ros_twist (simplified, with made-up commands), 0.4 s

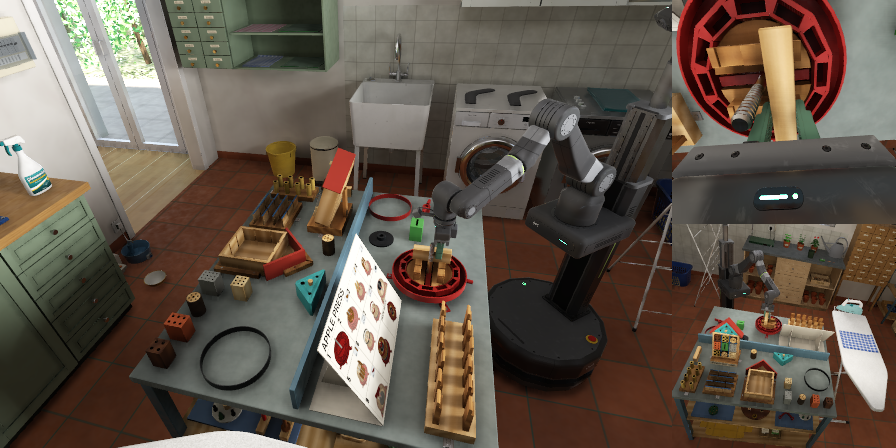R 699 -20 118, 0 0 -100, -63 -77 0, 27. Base. Camera 1400 755 979, -32 -74 -59, -91 42 -4

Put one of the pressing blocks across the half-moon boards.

twist: {linear: {x: 0.008, y: 0.001, z: 0.002}, angular: {x: -0.01, y: 0.00, z: -0.07}}
gripper: {position: 0.000}
cmd_vel: {linear: {x: 0.000, y: 0.000}, angular: {z: 0.000}}
